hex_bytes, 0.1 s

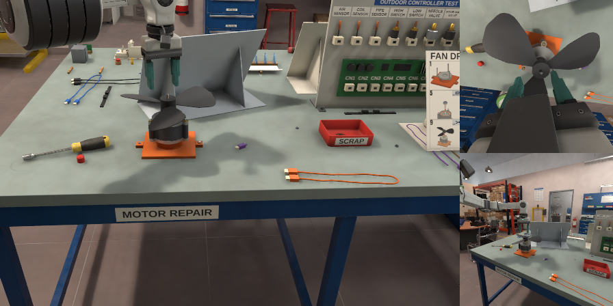R -164 399 1041, 0 100 0, 90 0 45, 58. Base. Camera 1479, 2 51 86, 100 -4 0

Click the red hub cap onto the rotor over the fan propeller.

8066E87CA7FD8038669D7800800800
